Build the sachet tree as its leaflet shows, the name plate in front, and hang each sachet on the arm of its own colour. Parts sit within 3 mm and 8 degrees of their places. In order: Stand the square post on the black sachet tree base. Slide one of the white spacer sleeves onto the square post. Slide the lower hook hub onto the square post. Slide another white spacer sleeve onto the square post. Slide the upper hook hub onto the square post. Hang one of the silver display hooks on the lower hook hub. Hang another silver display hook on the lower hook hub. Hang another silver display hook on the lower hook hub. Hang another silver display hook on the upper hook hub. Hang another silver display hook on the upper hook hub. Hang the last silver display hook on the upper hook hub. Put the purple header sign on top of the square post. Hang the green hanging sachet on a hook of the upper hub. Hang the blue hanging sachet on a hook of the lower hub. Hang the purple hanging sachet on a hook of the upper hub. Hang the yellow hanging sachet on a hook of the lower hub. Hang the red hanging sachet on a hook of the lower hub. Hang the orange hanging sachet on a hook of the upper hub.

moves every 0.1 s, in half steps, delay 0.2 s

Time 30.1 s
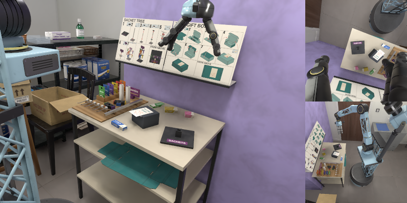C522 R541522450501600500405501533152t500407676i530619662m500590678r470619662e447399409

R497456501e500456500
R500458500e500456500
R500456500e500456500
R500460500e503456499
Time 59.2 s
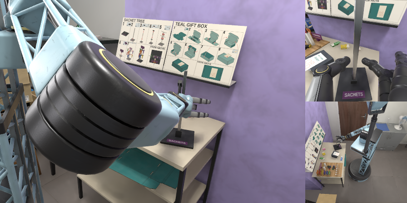C522 R541591467528534590596497472033t500471675i530615665m500527678r470615665e486525303

R415494477497486501500i500503498
R396496486494480501500r500501499
R385496500493474503500
R381500517491470503500i500501499
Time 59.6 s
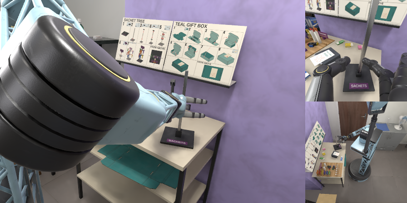C522 R530589461524535590597496476033t500471675i530625657m500527678r470623658e480519297

R387502540489466502500i500502498
R396504558490462501500
R417506570490464501500
R437508573490468501500
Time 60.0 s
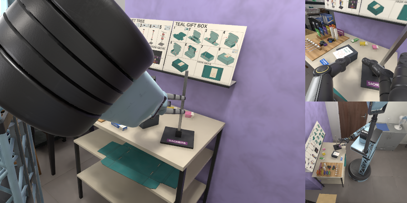C522 R506589463507541591600496494033t500471675i530623659m500527678r470625657e486508298

R450508575490472501500i500503497
R461508580491474499500
R469508583494474498500
R473508583494474498500
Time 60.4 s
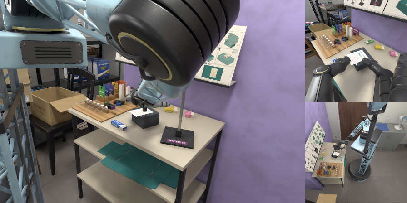C522 R492590477487546588599497517033t500471675i530623659m500527678r470625657e510500317

R481508583494476498500
R483508587492478497500
R486510589492480497500
R489510592494480498500
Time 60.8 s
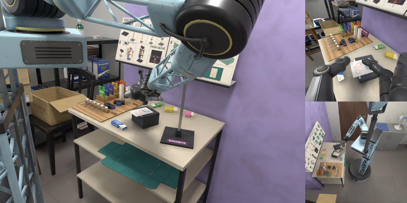C522 R486592494472550582594497534033t500471675i530622659m500527678r470625657e530495342

R491510593495478497500
R493510597495478497500
R494510607493478496500
R494512614493478496500e518484654
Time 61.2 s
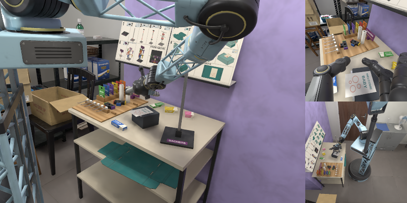C522 R483594512461554575588497547033t500471675i530622659m500527678r470625657e541490371

R493512618494476494500
R492514620494476494500e498498650
R489510625494476494500e488494658
R483514626494476494500e480500653
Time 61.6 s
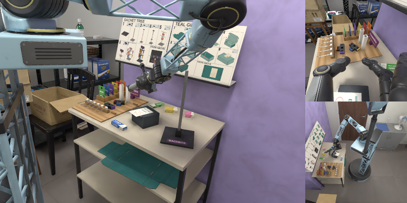C522 R482597534451558565579497561033t500471675i530622659m500527678r470625657e545486402

R477514617494476494500
R473510602496480495500
R475506570498486496500
R484504538498492496500
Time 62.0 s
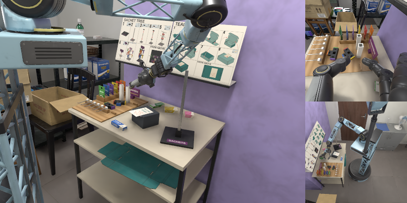C522 R479600559443562553567498574033t500471675i530622659m500527678r470625657e542486433

R494500513499498497500
hold
hold
hold
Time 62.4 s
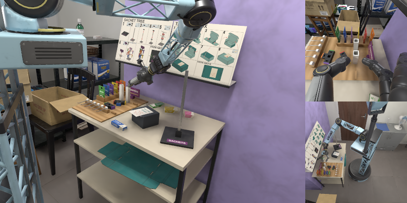C522 R475601569440564548561498579033t500471675i530622659m500527678r470625657e538486446

hold
R498504503
R494508506
R485518512
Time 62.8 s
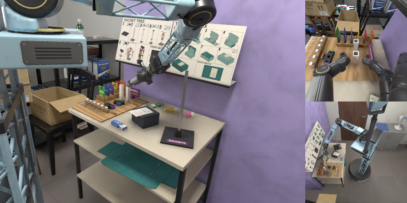C522 R475601569440564548561498579033t500471675i530622659m500527678r470625657e538486446

R478524514
R474526517
R480524516
R483520515501500498500
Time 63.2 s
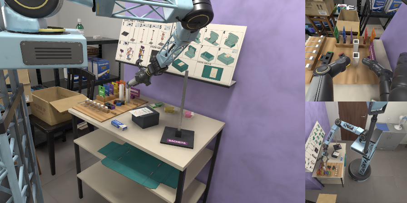C522 R471604571440564548561498579033t500471675i530622659m500527678r470625657e537489448

R485516512
R487510508
R492506504
hold
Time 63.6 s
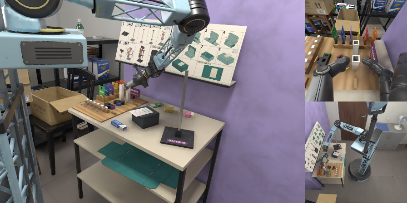C522 R468608574441564548561497579033t500471675i530622659m500527678r470625657e535492452

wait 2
Rt500503500i500502498m500497500
Rt500504500m500496500
Rm500496500
Rt500504500i500503497m500496500
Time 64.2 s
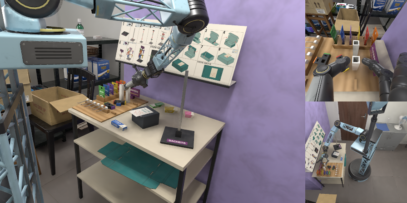C522 R467609574441564548561497579031t500472675i530622660m500526678r470625657e535493453

Rt500504500m500496500
Rt500504500m500496500
Rt500504500m500496500
Rt500504500m500495500
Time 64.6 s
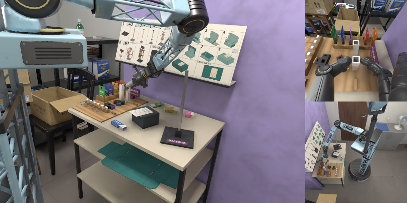C522 R467609574441564548561497579021t500477675i530621660m500522678r470625657e535493453

Rt500506498i500502498m500489496r500497502
Rt500514494i500499501m500476489r500493506
Rt500521490i500495504m500467483r500493506
Ri500493505r500492506
Rt500521491i500492506m500467484r500492506
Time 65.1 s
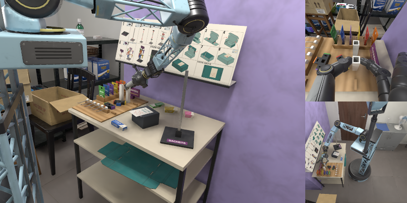C522 R467609574441564548561497579016t500479675i530619662m500519677r470620660e535493453

Ri500492506r500492506
R500494500i500492505r500492505
R500488500i500495503r500492505
R501478498r500492505
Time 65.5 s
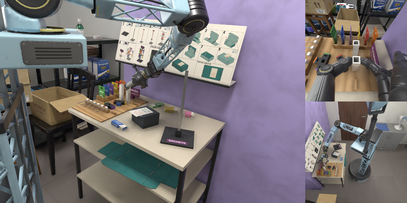C522 R467609574441564548561497579015t500480675i530611668m500519677r470611667e535493453

R499468497i500496502r500492505
R505462489500502500500i500495503r500492504
R516462472500504500500
R529460450500508500500i500495502
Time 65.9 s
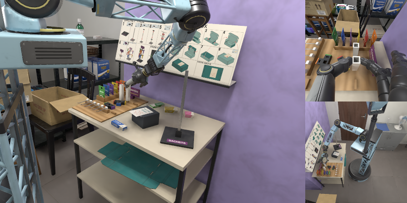C522 R467604574441564549561497579015t500480675i530605672m500519677r470602673e535490453

R541454431500512500500i500497501r500497501
R547446416499516502500
R552442407499518502500i500496502
R558438402500520500500
